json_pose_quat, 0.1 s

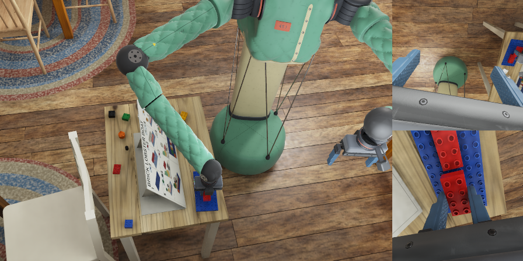R 758 -334 57, 0 0 -100, -10 100 0, 30. L 836 76 524, 0 0 -100, 0 -100 0, 110. Base. Camera 1369 -427 1467, -55 2 -84, -3 100 5
{"right": {"position": [0.758, -0.334, 0.057], "rotation": [0.001, -0.049, 0.999, 0.000], "gripper": 0.030}, "left": {"position": [0.836, 0.076, 0.524], "rotation": [0.001, -1.000, 0.000, 0.001], "gripper": 0.110}, "base": [0.000, 0.000, 0.000]}

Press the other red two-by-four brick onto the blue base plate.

{"right": {"position": [0.758, -0.333, 0.055], "gripper": 0.000}, "left": {"position": [0.836, 0.077, 0.524]}}
